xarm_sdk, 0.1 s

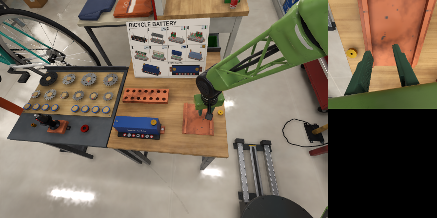R 749 -84 59, 0 0 -100, 59 80 0, 39. Camera 595 225 727, 41 -25 -88, -69 -71 -12
arm.set_servo_cartesian([748.7, -84.5, 59.2, 180.0, -0.1, 143.5])
arm.set_gripper_position(319)

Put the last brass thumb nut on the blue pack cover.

arm.set_servo_cartesian([727.9, -120.3, 47.2, 180.0, -0.1, 160.5])
